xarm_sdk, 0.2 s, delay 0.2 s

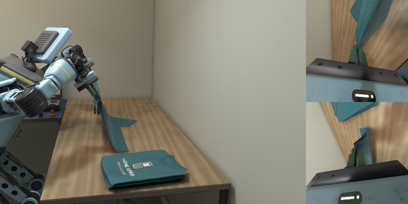R 488 -313 1094, 54 0 -84, -84 0 -54, 4. L 488 310 1095, 54 0 -84, -84 -1 -54, 5. Base. Camera 435 -1766 1425, 22 95 -24, 98 -22 3
right.set_servo_cartesian([488.0, -313.2, 1093.8, -147.5, 0.3, -89.9])
right.set_gripper_position(34)
left.set_servo_cartesian([487.6, 309.9, 1094.7, -147.1, -0.1, -89.6])
left.set_gripper_position(36)
base.move(0.0, 0.0, 0.0)

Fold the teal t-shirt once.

right.set_servo_cartesian([483.3, -313.6, 1141.6, -141.3, -0.2, -89.8])
right.set_gripper_position(19)
left.set_servo_cartesian([482.5, 310.5, 1143.1, -140.8, -0.1, -89.2])
left.set_gripper_position(0)
base.move(0.0, -0.1, 0.0)
